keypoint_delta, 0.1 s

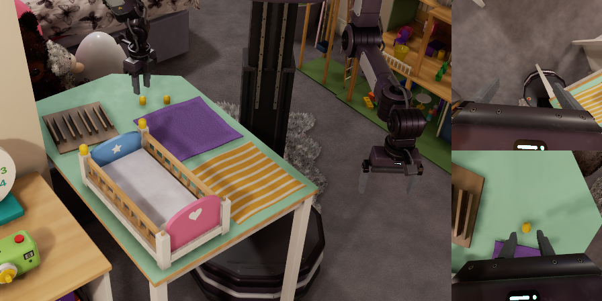R -229 1158 1624, 0 100 0, 55 0 84, 40. L 437 1055 1079, -1 100 0, -100 -1 1, 110. Base. Camera 1964, 2 66 75, 100 -4 0

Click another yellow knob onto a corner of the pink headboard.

R500510500500501500500501500 L500500501 B500500500
